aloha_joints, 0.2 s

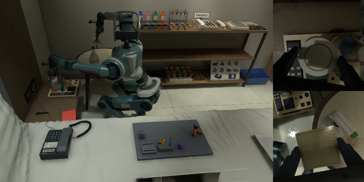R joints 141 46 -103 110 122 -89 -144, 389 -160 835, 24 12 -96, 46 -89 1, 74. L joints 94 17 -111 49 96 -67 43, 669 187 542, 25 4 -97, 19 -98 1, 81. Torso joints 14. Base. Camera -531 1401 1547, 25 -77 -59, -94 -34 4
[1.637, 0.305, -1.936, 0.854, 1.676, -1.162, 0.754, 0.73, 2.466, 0.809, -1.803, 1.922, 2.124, -1.551, -2.519, 0.67, 0.014, 0.000, 0.000, 0.000]

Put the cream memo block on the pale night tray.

[1.652, 0.313, -1.931, 0.871, 1.676, -1.175, 0.760, 0.73, 2.466, 0.809, -1.803, 1.922, 2.125, -1.551, -2.519, 0.65, 0.014, 0.000, 0.000, 0.000]
